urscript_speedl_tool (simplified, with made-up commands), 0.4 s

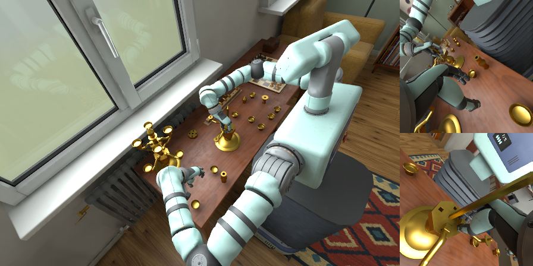R 43 772 611, -3 100 -6, 71 -2 -70, 7, tips 12 29 105, 20 48 106, 5 49 106. L -104 787 350, 0 100 0, -65 0 -76, 48, tips 12 -9 104, 20 -70 105, 6 -69 105. Base. Camera 909, -9 79 61, 99 11 0

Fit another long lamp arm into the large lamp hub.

right: speedl(in_tool([0.000, 0.000, 0.000, 0.00, 0.00, 0.00]), a=5)
right: rq_move(211)
right: set_thumb([-0.003, -0.024, 0.004])
right: set_index([0.002, 0.016, 0.003])
right: set_middle([0.001, 0.019, 0.002])
left: speedl(in_tool([0.000, 0.000, 0.000, 0.00, 0.00, 0.00]), a=5)
left: rq_move(104)
left: set_thumb([0.000, 0.000, 0.000])
left: set_index([0.000, 0.000, 0.000])
left: set_middle([0.000, 0.000, 0.000])
set_base([0.000, 0.000, 0.000])
